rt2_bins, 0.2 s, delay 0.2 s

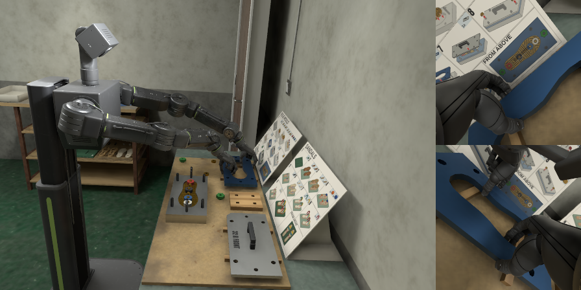R 623 140 39, 0 0 -100, 100 0 0, 29, tips 12 18 105, 20 60 105, 6 60 105, -9 35 47, -18 35 43. L 733 238 39, 0 0 -100, -100 0 0, 41, tips 12 -11 104, 20 -65 105, 5 -65 105, -8 -34 48, -18 -34 44. Base. Camera 512 -1250 714, 4 93 -36, 100 -2 6

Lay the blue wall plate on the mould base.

0 119 116 148 128 128 128 209 128 128 128 128 128 128 128 128 128 128 128 128 128 128 128 119 116 148 128 128 128 170 128 128 128 128 128 128 128 128 128 128 128 128 128 128 128 128 128 128
